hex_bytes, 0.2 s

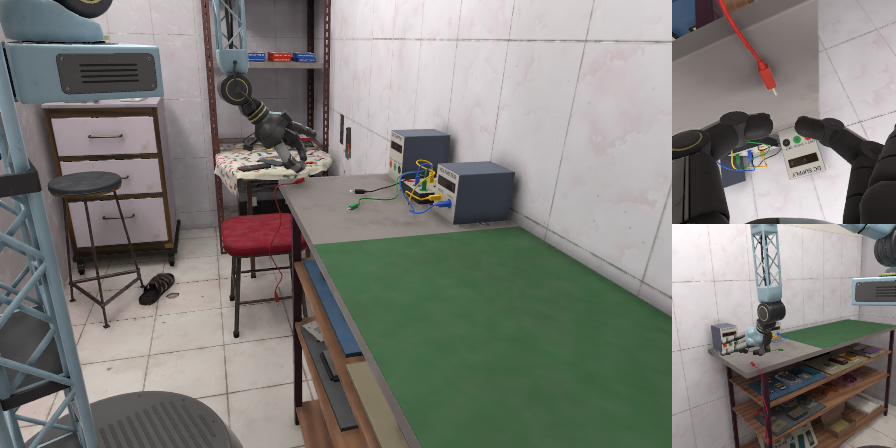R -84 331 1300, 64 74 20, 3 -28 96, 22, tips 0 -24 158, 30 125 157, 0 21 160, -30 125 157. Camera 1242, 1 37 93, 100 -2 0

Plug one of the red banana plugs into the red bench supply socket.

87C7D780E78B74C567DC1800800800800800800800800800800800800
